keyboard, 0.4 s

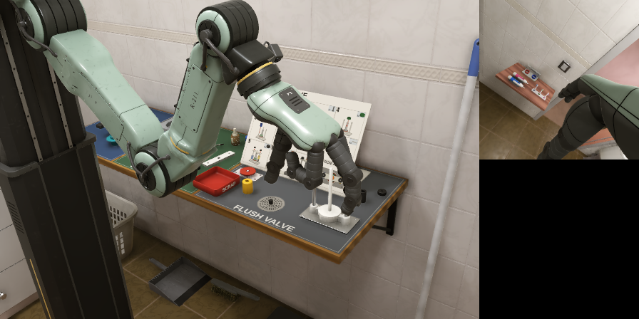R 84 368 599, 1 100 0, 78 -1 -62, 115, tips 19 -13 147, 30 125 149, 8 126 150, -13 48 80. Base. Camera 802, -3 47 88, 100 6 0

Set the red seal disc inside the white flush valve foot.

B 1 0 2.0
